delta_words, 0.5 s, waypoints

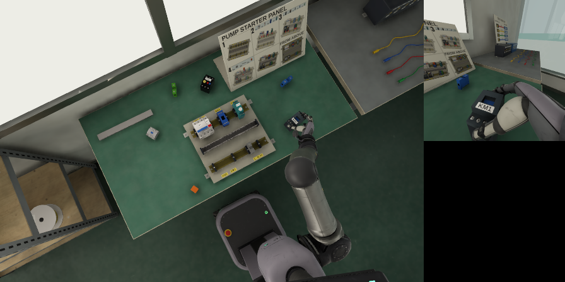R 380 1116 278, -42 71 57, 81 0 59, 72, tips 11 -1 105, 20 83 106, 5 83 105, -8 34 50. Base. Camera 1204, 0 99 16, 100 0 0

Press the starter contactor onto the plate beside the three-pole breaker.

R left 107 up 39 near 35 ccw 24 close 15t503519502i499489502m500488500r500501497 B500500500
